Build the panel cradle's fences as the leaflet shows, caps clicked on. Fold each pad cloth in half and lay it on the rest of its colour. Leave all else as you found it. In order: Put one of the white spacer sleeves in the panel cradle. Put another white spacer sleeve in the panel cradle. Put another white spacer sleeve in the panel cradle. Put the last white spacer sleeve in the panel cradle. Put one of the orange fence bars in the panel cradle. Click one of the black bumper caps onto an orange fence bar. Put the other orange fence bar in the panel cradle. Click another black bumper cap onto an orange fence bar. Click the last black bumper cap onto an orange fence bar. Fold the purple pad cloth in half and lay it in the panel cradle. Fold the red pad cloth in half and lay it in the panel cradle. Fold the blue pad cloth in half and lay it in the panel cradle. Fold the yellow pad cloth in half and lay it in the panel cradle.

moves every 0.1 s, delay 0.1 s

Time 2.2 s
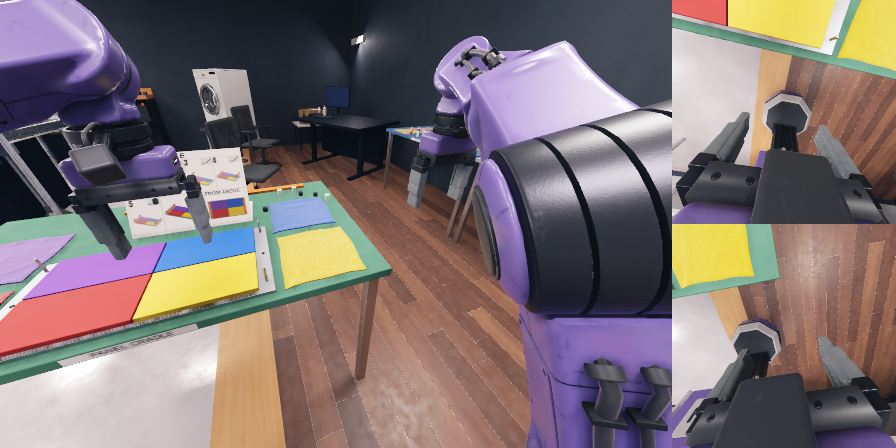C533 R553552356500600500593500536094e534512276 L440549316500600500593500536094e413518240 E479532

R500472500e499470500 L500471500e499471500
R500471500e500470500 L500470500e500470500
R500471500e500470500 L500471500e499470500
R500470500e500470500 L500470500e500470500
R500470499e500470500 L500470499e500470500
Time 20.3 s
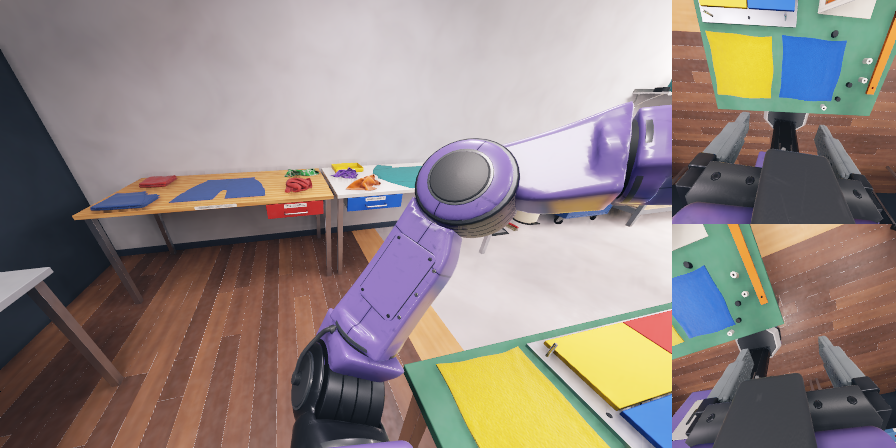C529 R609555143500600500507500400094e535515184 L602552262500600500507500400094e537521310 E586529

B520500523
R498500499 B517500520
B514500517
L499500498 B511500515
B508500511
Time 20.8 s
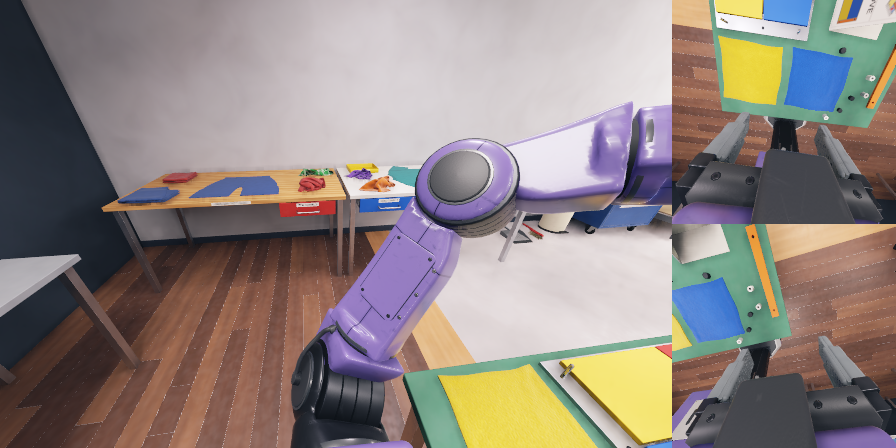C529 R609555143500600500507500400094e537515184 L602552262500600500507500400094e538521310 E586529

B504500507
R499499499
L499499499
hold
hold
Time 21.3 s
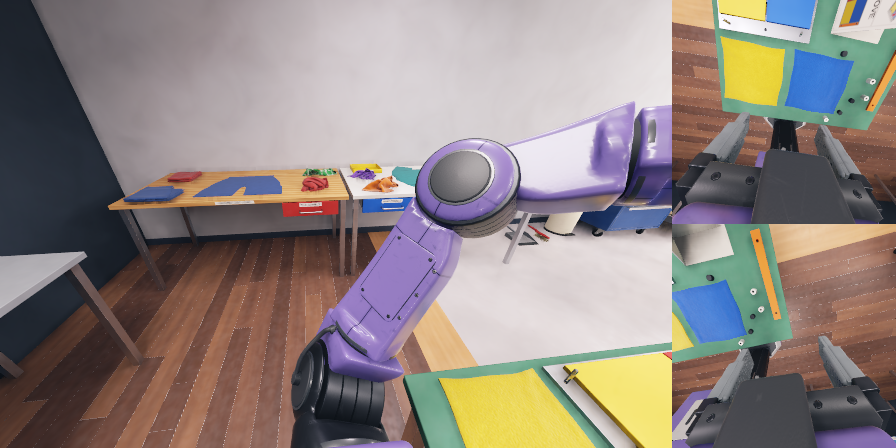C529 R609555142500600500507500400094e537515184 L602552262500600500507500400094e538521310 E586529

hold
hold
hold
hold
E495501
